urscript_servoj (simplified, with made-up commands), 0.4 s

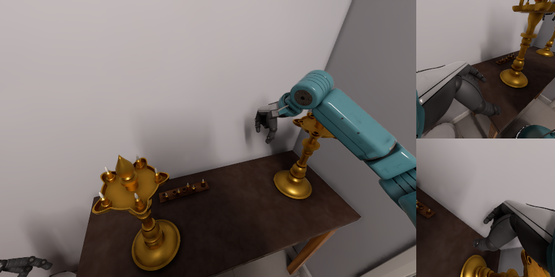R joints 52 54 -26 106 51 -87 30, 539 -349 300, 0 2 -100, 100 -3 0, 30, tips 15 16 124, 15 78 126, 6 43 75. L joints -16 53 13 107 101 -59 -9, 361 315 149, -18 -64 -74, -96 26 0, 48, tips 15 -4 125, 15 -90 126, 6 -44 74. Torso joints 323. Base. Head -18 38. Camera 144 -27 652, 75 -24 -62, -31 -95 0
right: servoj([0.8991, 0.9399, -0.4537, 1.8570, 0.8939, -1.5233, 0.5288])
right: rq_move(175)
right: set_thumb([0.015, 0.016, 0.124])
right: set_index([0.015, 0.078, 0.126])
right: set_middle([0.006, 0.043, 0.075])
left: servoj([-0.2733, 0.9261, 0.2284, 1.8699, 1.7590, -1.0227, -0.1590])
left: rq_move(129)
left: set_thumb([0.015, -0.004, 0.125])
left: set_index([0.015, -0.090, 0.126])
left: set_middle([0.006, -0.044, 0.074])
set_torso([0.323])
set_base([0.000, 0.000, 0.0000])
set_head([-0.3128, 0.6631])

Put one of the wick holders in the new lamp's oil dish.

right: servoj([0.8522, 0.7566, -0.5903, 1.8429, 0.6739, -1.4738, 0.6618])
right: rq_move(174)
right: set_thumb([0.016, 0.015, 0.124])
right: set_middle([0.006, 0.044, 0.075])
left: servoj([-0.2734, 0.9256, 0.2286, 1.8693, 1.7598, -1.0229, -0.1599])
left: rq_move(128)
set_base([0.000, 0.000, 0.0001])
